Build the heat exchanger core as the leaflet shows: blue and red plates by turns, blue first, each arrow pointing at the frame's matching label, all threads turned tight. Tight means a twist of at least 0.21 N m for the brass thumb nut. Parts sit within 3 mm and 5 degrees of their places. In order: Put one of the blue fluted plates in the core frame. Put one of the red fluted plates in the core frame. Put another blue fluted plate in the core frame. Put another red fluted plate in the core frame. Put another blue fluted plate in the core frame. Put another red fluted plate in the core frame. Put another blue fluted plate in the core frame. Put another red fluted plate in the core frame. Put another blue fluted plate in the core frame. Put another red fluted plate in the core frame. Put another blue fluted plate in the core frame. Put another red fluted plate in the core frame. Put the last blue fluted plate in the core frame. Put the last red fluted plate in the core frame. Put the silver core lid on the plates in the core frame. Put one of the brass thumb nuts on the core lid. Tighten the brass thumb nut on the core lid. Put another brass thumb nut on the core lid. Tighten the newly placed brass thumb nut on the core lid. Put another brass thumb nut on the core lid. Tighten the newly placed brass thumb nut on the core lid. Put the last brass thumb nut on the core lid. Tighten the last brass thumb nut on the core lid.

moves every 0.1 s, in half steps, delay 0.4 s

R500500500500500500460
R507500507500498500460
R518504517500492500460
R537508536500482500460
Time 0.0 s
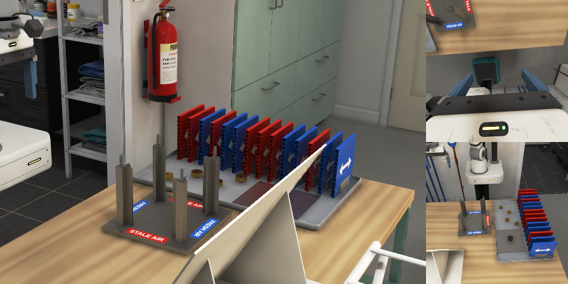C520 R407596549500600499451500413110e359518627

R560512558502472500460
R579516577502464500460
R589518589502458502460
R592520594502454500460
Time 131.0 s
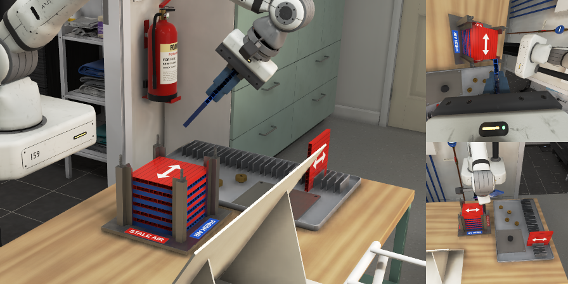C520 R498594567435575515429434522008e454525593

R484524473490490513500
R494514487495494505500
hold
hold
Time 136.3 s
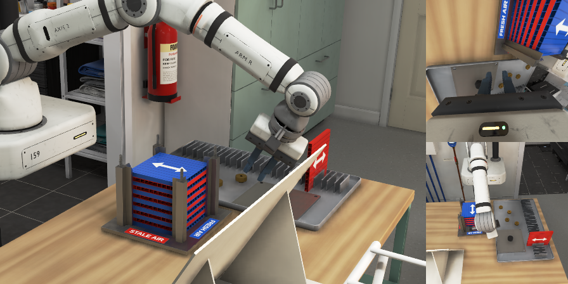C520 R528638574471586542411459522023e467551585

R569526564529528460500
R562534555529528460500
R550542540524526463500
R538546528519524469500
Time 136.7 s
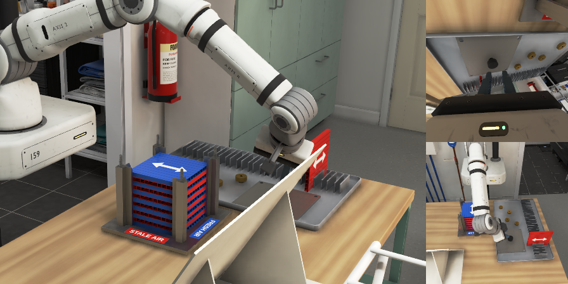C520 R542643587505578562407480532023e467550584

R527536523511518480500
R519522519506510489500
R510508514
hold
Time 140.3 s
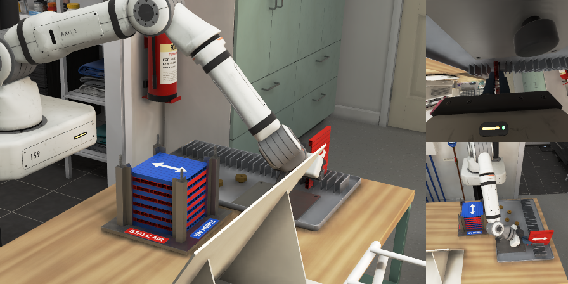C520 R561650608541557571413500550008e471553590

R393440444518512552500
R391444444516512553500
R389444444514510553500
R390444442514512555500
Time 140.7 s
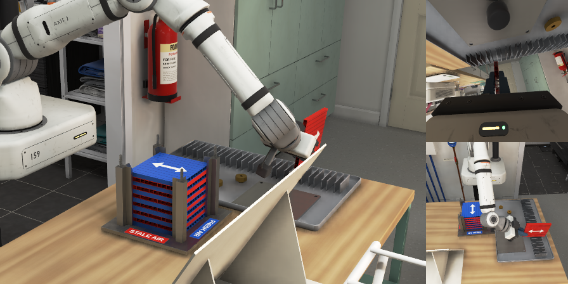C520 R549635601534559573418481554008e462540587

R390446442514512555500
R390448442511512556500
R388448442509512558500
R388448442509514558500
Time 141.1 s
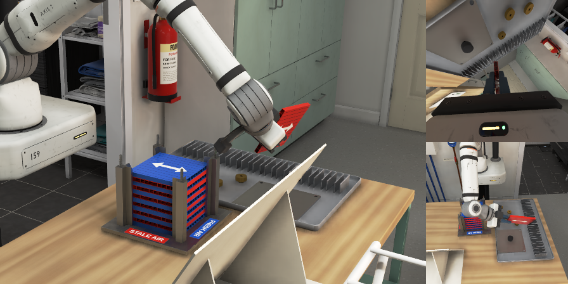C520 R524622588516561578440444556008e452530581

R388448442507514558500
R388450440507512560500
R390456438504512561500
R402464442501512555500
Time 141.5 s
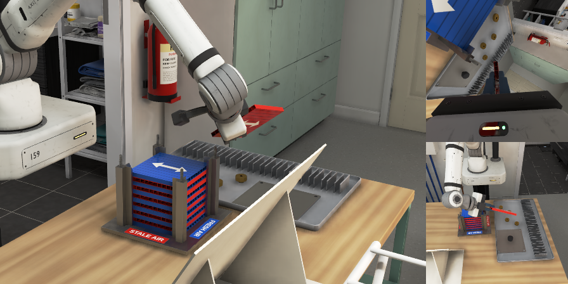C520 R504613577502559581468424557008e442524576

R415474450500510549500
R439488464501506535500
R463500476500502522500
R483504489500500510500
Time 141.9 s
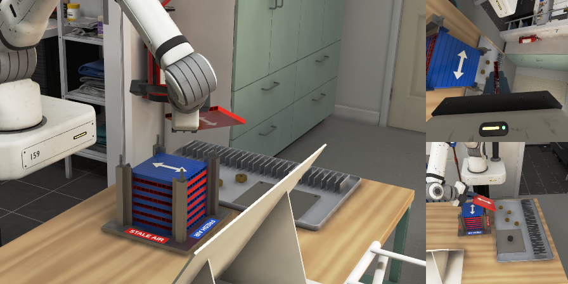C520 R479603563486554583512417555008e433521571

hold
hold
hold
R504512503
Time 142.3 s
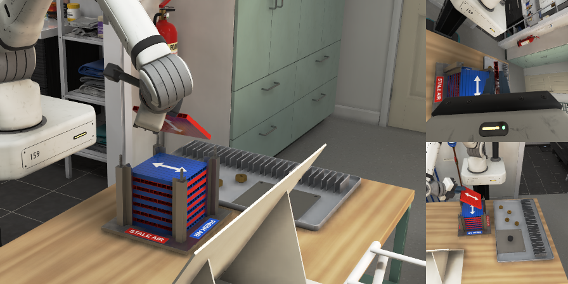C520 R470601558479550584528421554008e431522568

R505526507498498500500
R505540509
R505546509
R503542507
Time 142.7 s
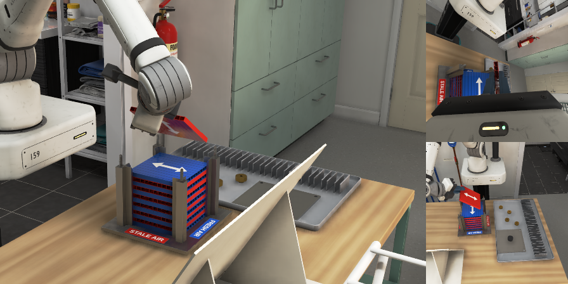C520 R470602558479550584528421555008e432522568

R501532504500500500523
R499518504
R500506502
hold
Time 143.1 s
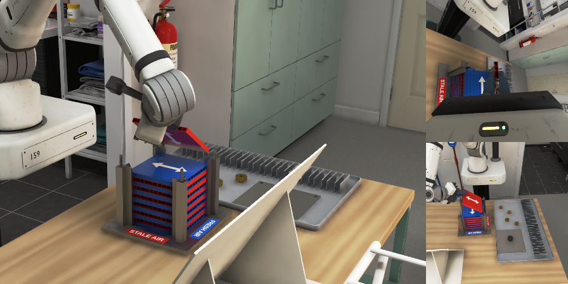C520 R471611560478551583528421555008e434525566

hold
hold
R500502500
R499514496
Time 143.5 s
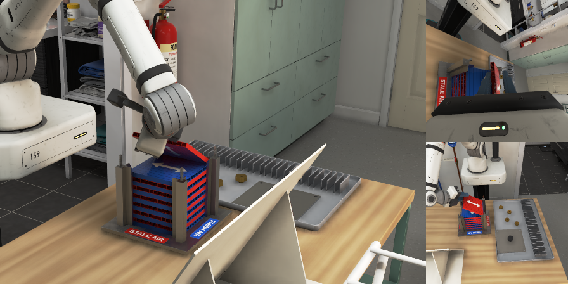C520 R472613560478551583528421555031e435526566

R495528493
R495536491
R495534493
R497530495
R496526497
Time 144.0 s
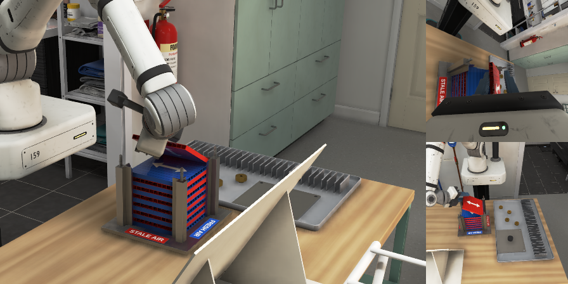C520 R471615560478551583528421555031e436528565

R498520498
R498512498
R494506489
R489502480
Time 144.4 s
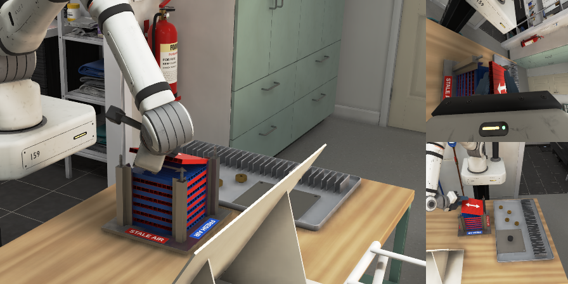C520 R471622558478551583528421555031e437532562

R488504476
R489510480
R490508484
R492502487
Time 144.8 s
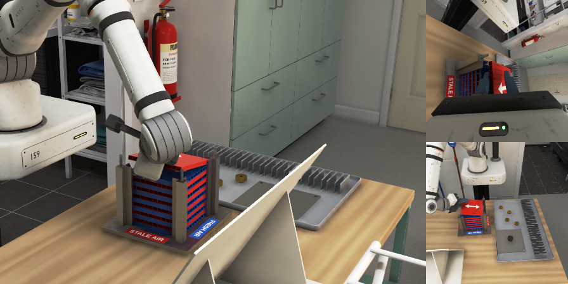C520 R470624557478551583528421555031e437533560

R495500491
hold
hold
hold
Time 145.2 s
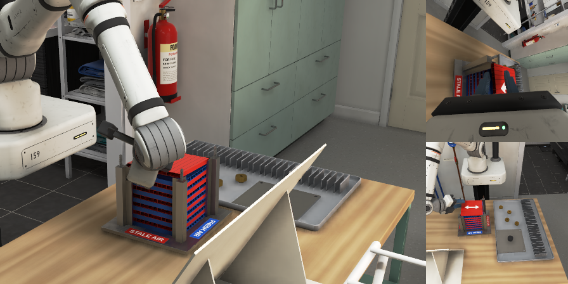C520 R467626552478551583528421555031e436535558

R500494502
R500488502
R502486502500502500500
R502486502
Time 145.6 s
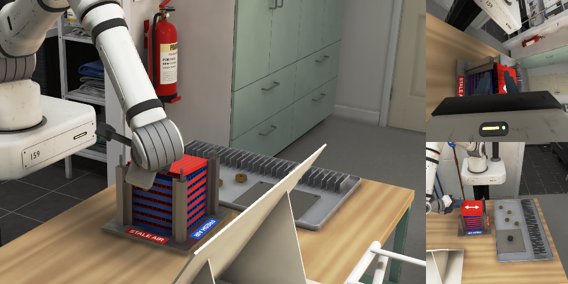C520 R467626552478551583528421555031e436535558

R501492504
R501496504
R503500507
R503500507
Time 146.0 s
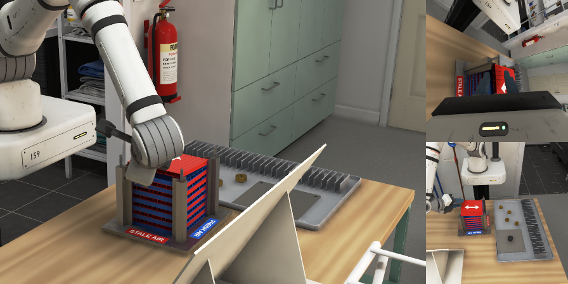C520 R468624552479551583528422555031e435534559

R503500507
R501500504
hold
hold
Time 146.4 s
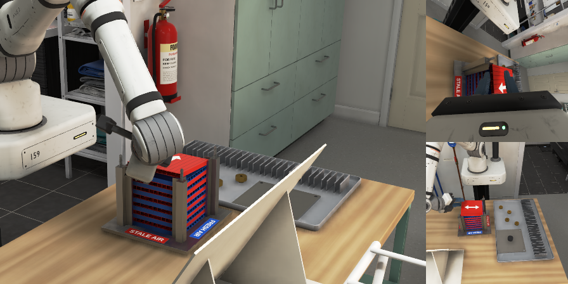C520 R468623553479551583528422555031e436533559

R498500498
R497500493
R495500491
R493498491
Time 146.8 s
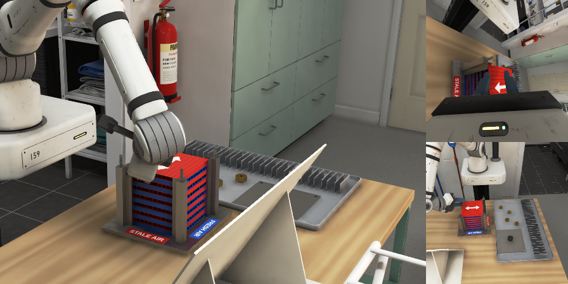C520 R468623554479551583528421555031e436533560

hold
R498500498
hold
hold
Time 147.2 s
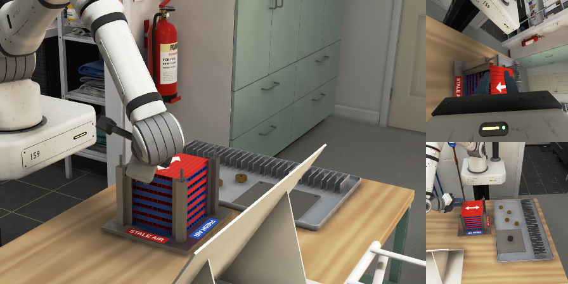C520 R467623552479551583528421555031e435534559

R495490491
R493476481498498500521
R510454477489490490500
R537440484479482480500
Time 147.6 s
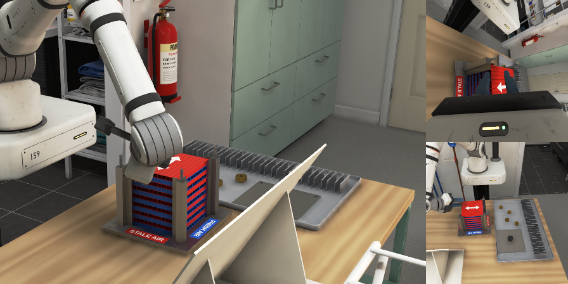C520 R467623552479551583528421555031e435534559

R571450509471472469500
R596472532467464464500
R609494550468460462500
R614508557470460463500
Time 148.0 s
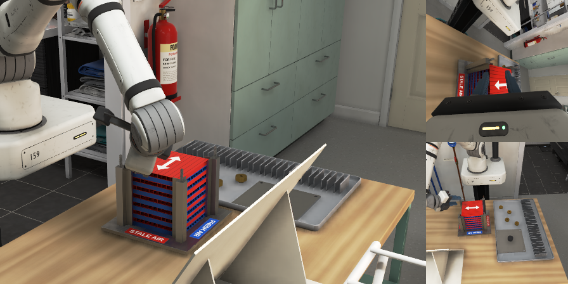C520 R470615548477558578519424562045e434529562

R610520560471460465500
R608530562471460465500
R603544563473460467500
R597556564472460471500
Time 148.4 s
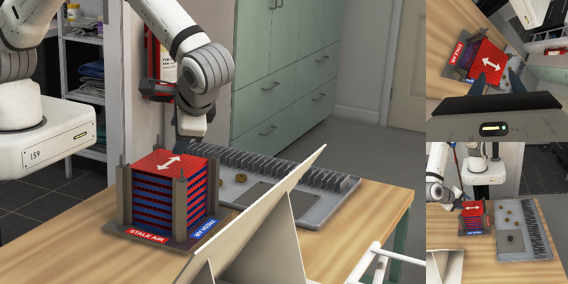C520 R491612557477580556482440578052e441523576

R591568563474460474500
R587574563474460476500
R585576562474460476500
R584576560473460477500
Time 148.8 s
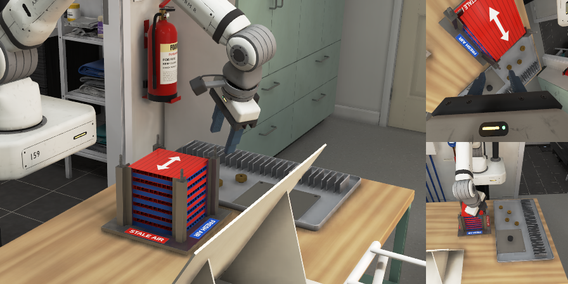C520 R513620570483593533448464577052e449523589

R572572554477464482500
R558566544480470485500
R536550526487482490500
R518534513493490495500
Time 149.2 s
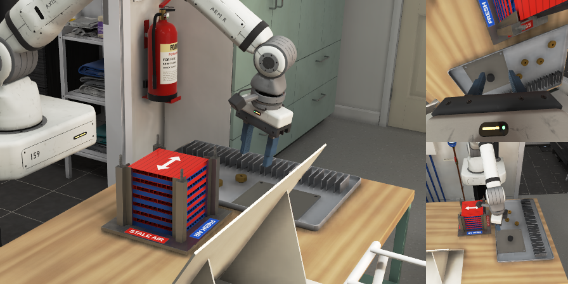C520 R531635583493599511423488563052e459529600

R506518503
hold
hold
R500500500
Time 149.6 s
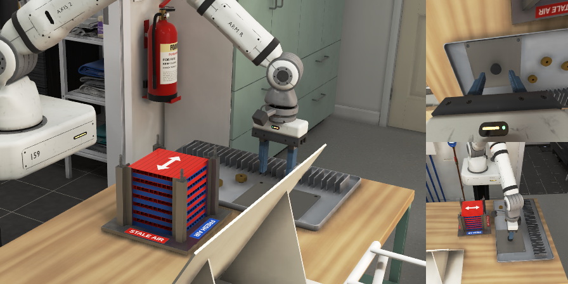C520 R540646590499600500414499551052e465535606

R500504500
R500514500
R498528498
R498542498
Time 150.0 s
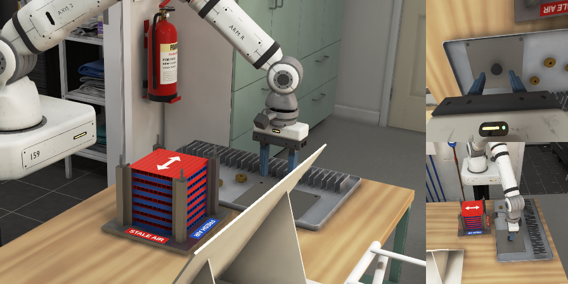C520 R540647590500600500414500550052e465535606

R500550498
R500544500
R500534500
R498518500500500498500
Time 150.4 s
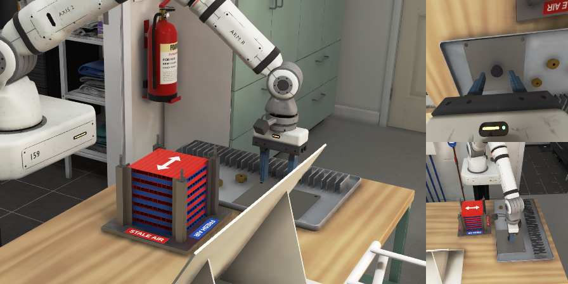C520 R540652590499600500414500550052e467538605

hold
hold
R500498500500500500460
R500500500500500500460
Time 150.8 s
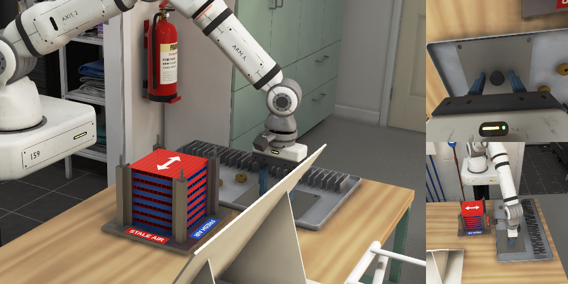C520 R540660589500600500414500550052e470542605

R500500500500500500460
R500500502500500500460
R500498502500500500460
hold
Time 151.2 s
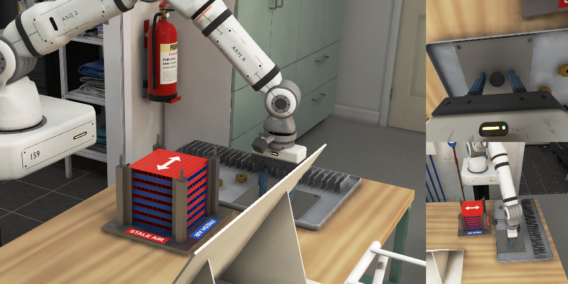C520 R540660589500600500414500550050e469542604

hold
hold
hold
hold
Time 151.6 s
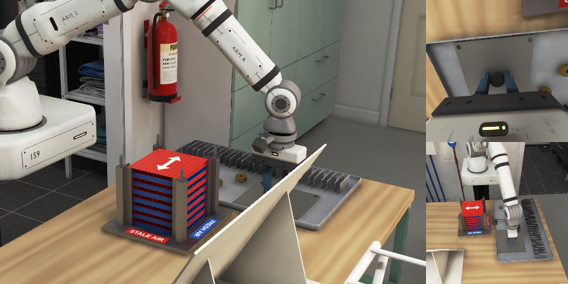C520 R540660590500600500414500550031e469542605

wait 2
R500484500
R500466500500498500500
R496436499500486500500
R488412500500470500500
R477388502500444500500
R465378505500420500500
R452374507500412500500
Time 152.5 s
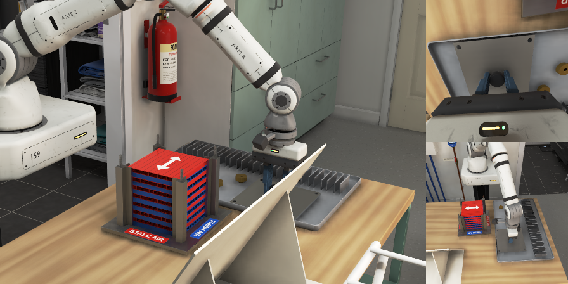C520 R540656590500600500413500549031e467538605

R438382506502414502500
R417402499502416502500
R397426488500414500500
R380456477500416500500
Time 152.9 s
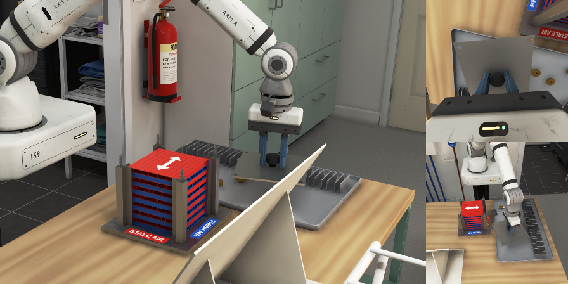C520 R535633590501600500400501507031e455522607

R375482472500420502500
R387500472502430502500
R407504475502442502500
R434502481500458502500
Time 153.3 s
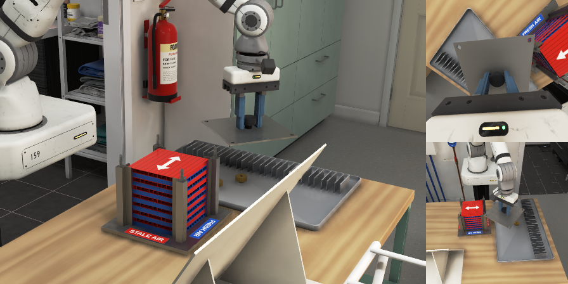C520 R517615589501600500415501448031e436506609

R457500489498474502500
R480500497500488500500
hold
hold
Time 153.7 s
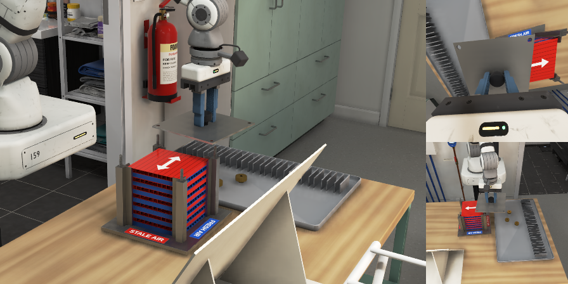C520 R495614583500600501447501415031e424500608

hold
hold
R495498491
R491500480
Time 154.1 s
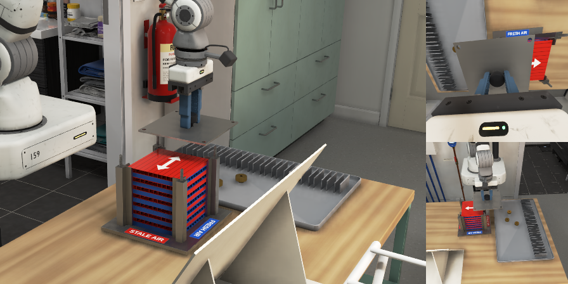C520 R491615582500600500455500411031e422499609

R483502465
R475506451498502500500
R469506440
R468506436
R472508445500502500500
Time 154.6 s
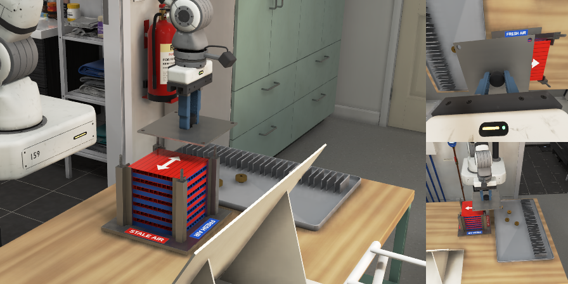C520 R490615580500600500454500411031e422499607

R479512456
R486510473
R492506485
R497502493
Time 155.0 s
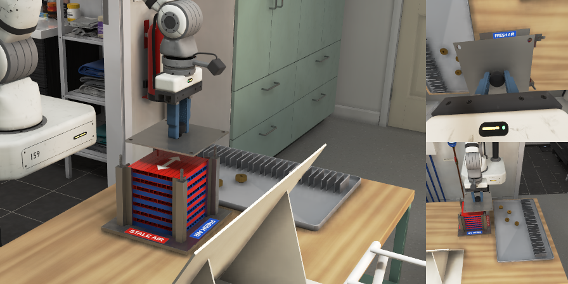C520 R484617567501600500454500411031e421500602

R498500498
hold
hold
hold
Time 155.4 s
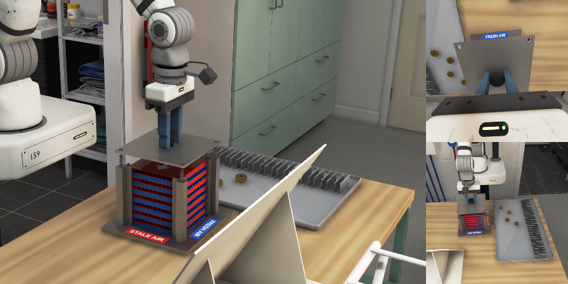C520 R482619562500600500453500412031e421501600

R500504500
R500508500
R500510500
R500508500
R498508502
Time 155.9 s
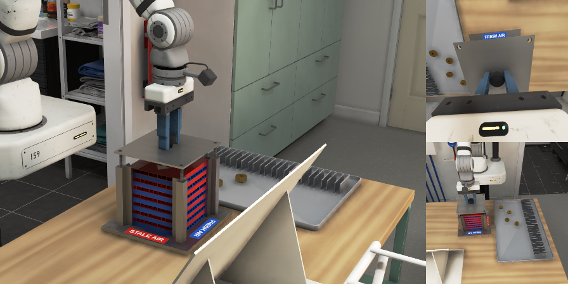C520 R482619562500600500453500412031e421501600

R498510500
R500510500
R500510500
R500508502
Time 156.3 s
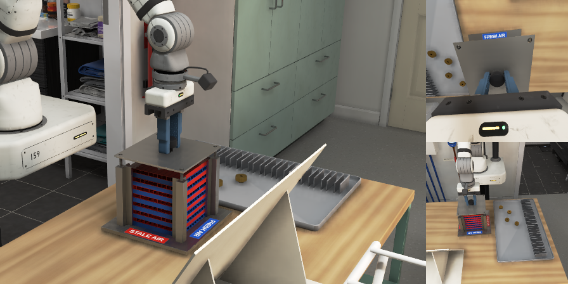C520 R482622562500600500453500412031e422501599

R500510500
R500510500
R500510500
hold
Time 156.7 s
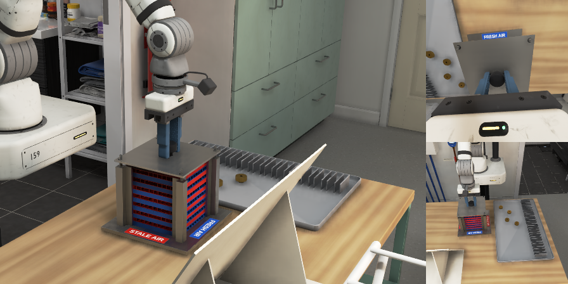C520 R482624562500600500453500412031e424502598

hold
hold
R500498500
hold
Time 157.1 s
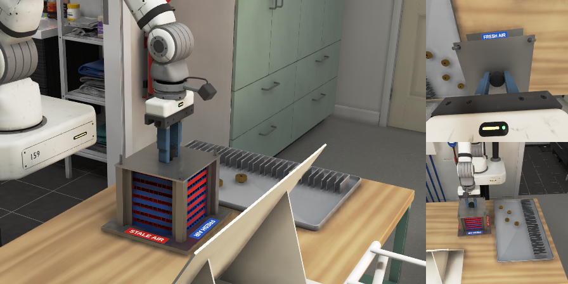C520 R482626562500600499453500412031e425503598

hold
hold
R500500500500500500511
hold
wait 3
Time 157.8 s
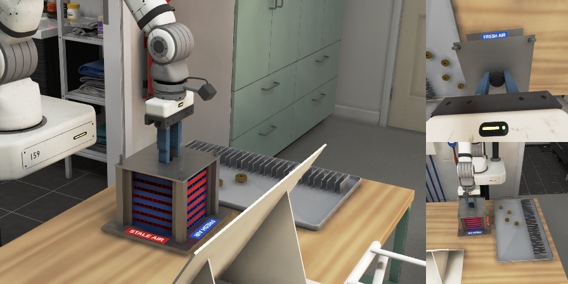C520 R482626562500600499453500412033e425503598

R498490500
R500476502
R507462517500492498500
R520454538500482498500
R538462569500470500500
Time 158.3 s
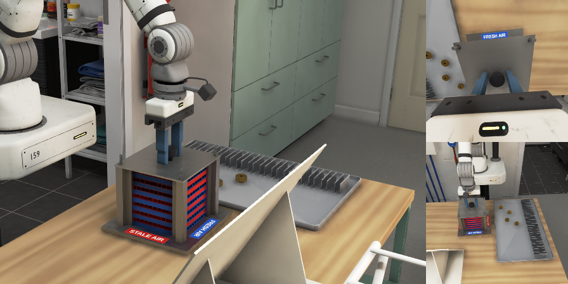C520 R482626562500600500453500412042e425503598

R557476602500458500500
R571500629500450500500
R574528635504446499500
R567566616506446499500
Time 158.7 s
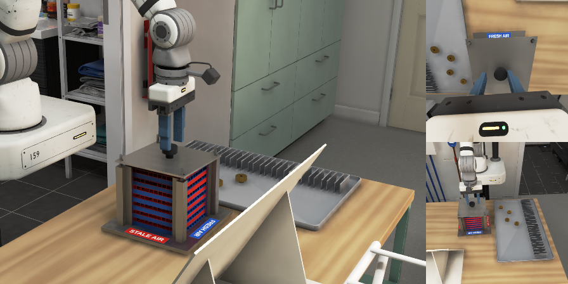C520 R484617567501600499463499407048e421500603

R503502494500500500500
R506492503500498498500
R510494516
hold
